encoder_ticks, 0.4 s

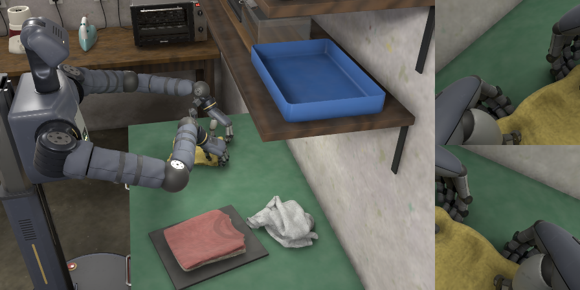R joints 69 8 -88 84 35 -73 97, 573 97 820, -1 27 -96, 99 -15 -5, 22, tips 15 27 124, 21 65 125, 4 65 125, -13 66 121, -28 70 110. L joints 57 44 -61 79 82 -55 0, 615 206 821, -17 -21 -96, -87 48 5, 23, tips 15 -27 124, 21 -65 125, 4 -65 125, -12 -63 122, -28 -68 110. Torso joints 647. Base. Camera 297 -1311 1856, 16 81 -56, 98 -21 -2
2837,2138,1046,3006,2447,1222,3149,22,15,27,124,21,65,125,4,65,125,-13,66,121,-28,70,110,2691,2552,1357,2944,2981,1418,2049,23,15,-27,124,21,-65,125,4,-65,125,-12,-63,122,-28,-68,110,647,0,0,2048

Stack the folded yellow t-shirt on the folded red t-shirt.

2835,2137,1045,3012,2443,1217,3155,10,15,33,124,21,56,126,4,57,125,-13,60,121,-28,60,110,2683,2562,1358,2958,2980,1421,2053,10,15,-33,124,21,-57,125,4,-57,125,-12,-54,122,-28,-59,110,647,0,0,2048
